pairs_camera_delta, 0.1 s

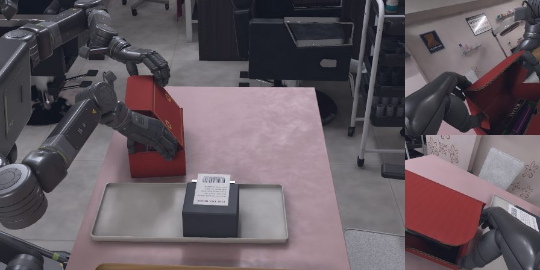R -128 34 1475, 2 64 77, 100 -2 -1, 79, tips 15 0 125, 21 94 125, 4 93 125, -12 94 122, -27 94 107. L -133 -129 1607, 46 89 -1, -64 34 69, 47, tips 14 -16 124, 21 -80 125, 4 -76 125, -12 -72 121, -28 -74 109. Base. Camera 908, -3 -84 -54

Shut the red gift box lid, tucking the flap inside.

R: position x=-2 y=+14 z=+10 rotation rx=-0.6 ry=-0.4 rz=+0.5 grip=-15 thumb thumb_x=-3 thumb_y=+6 thumb_z=+0 index index_x=-1 index_y=-2 index_z=+0 middle middle_x=+0 middle_y=+0 middle_z=+0 ring ring_x=+0 ring_y=+0 ring_z=+0 little little_x=+0 little_y=+1 little_z=+0 | L: position x=-6 y=+1 z=+3 rotation rx=+2.6 ry=-3.8 rz=+3.9 grip=+1 thumb thumb_x=-1 thumb_y=+0 thumb_z=+0 index index_x=+0 index_y=-1 index_z=+0 middle middle_x=+0 middle_y=-1 middle_z=+0 ring ring_x=+0 ring_y=-1 ring_z=+0 little little_x=+0 little_y=-2 little_z=+0
